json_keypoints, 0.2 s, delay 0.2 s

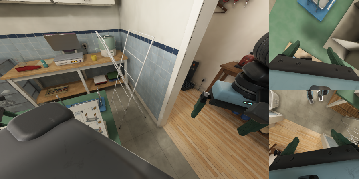R 346 -116 1193, 0 0 -100, 0 100 0, 110. L 44 741 982, 31 -11 -94, -32 -95 1, 94. Base. Head 27 40. Camera 105 39 1441, 68 35 -64, 45 -89 0
{"right": {"points": [346.2, -116.1, 1313.4, 346.2, -180.9, 1193.3, 346.3, -50.9, 1193.5]}, "left": {"points": [6.5, 754.3, 1094.7, 25.8, 686.2, 982.1, 61.9, 794.8, 980.9]}, "base": [0.0, 0.0, 0.000], "head": [0.471, 0.697]}

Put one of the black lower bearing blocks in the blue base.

{"right": {"points": [346.2, -116.1, 1312.8, 346.1, -181.1, 1192.8, 346.2, -51.1, 1192.9]}, "left": {"points": [-82.0, 789.3, 1045.4, -40.3, 722.7, 938.2, -21.1, 835.4, 936.6]}}
